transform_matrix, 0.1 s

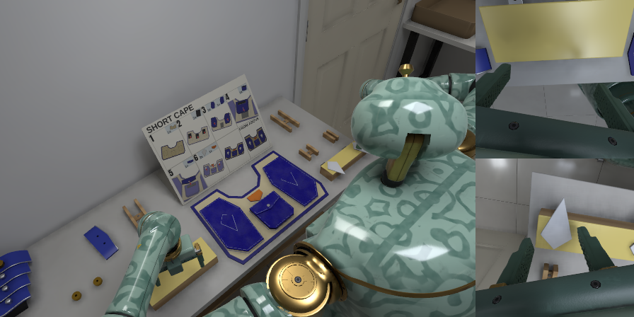R 372 -412 877, 0 0 -100, -39 92 0, 58. L 371 358 915, -1 0 -100, -27 -96 0, 110. Base. Camera -51 420 1746, 56 -38 -74, -63 -78 -8
right matrix: -0.923 -0.386 -0.002 0.372 -0.386 0.923 -0.003 -0.412 0.002 -0.002 -1.000 0.877; gripper: 0.058
left matrix: 0.962 -0.274 -0.011 0.371 -0.274 -0.962 0.002 0.358 -0.012 0.001 -1.000 0.915; gripper: 0.110
base: 0.000 0.000 0.000

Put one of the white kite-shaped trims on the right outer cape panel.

right matrix: -0.920 -0.392 -0.002 0.372 -0.392 0.920 -0.003 -0.412 0.003 -0.001 -1.000 0.868
left matrix: 0.962 -0.274 -0.012 0.371 -0.274 -0.962 0.002 0.358 -0.012 0.001 -1.000 0.915
